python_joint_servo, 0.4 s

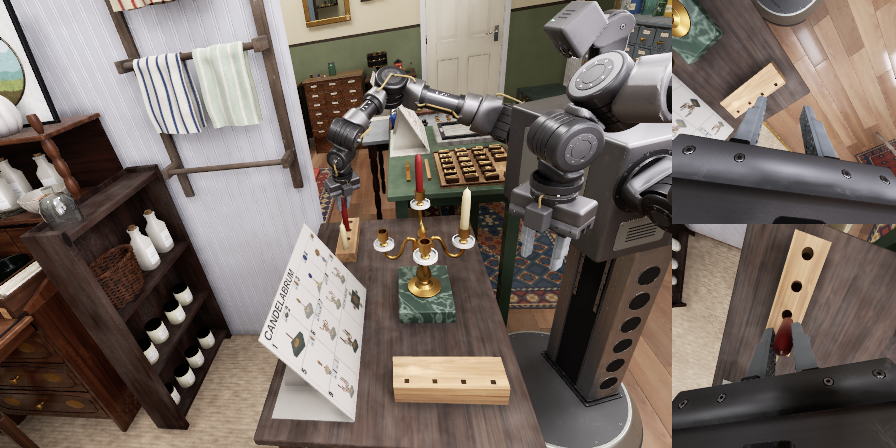R joints 117 33 -131 88 -74 10 35, 585 -403 184, 7 -25 -97, -97 -24 -1, 19. L joints 153 42 -116 138 -66 44 -152, 340 259 361, -1 -3 -100, -40 92 -2, 41. Torso joints 659. Base. Camera 718 703 780, -8 -86 -51, -97 18 -15
right.servo_j([2.036, 0.584, -2.281, 1.544, -1.298, 0.183, 0.619])
right.gripper.move(0.019)
left.servo_j([2.673, 0.729, -2.033, 2.401, -1.148, 0.771, -2.644])
left.gripper.move(0.041)
torso.move(0.659)
base.move(0.000, 0.000, 0.000)

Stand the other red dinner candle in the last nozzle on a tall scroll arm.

right.servo_j([2.171, 0.539, -2.198, 1.788, -1.322, 0.266, 0.560])
right.gripper.move(0.009)
left.servo_j([2.676, 0.728, -2.032, 2.400, -1.149, 0.774, -2.645])
torso.move(0.658)
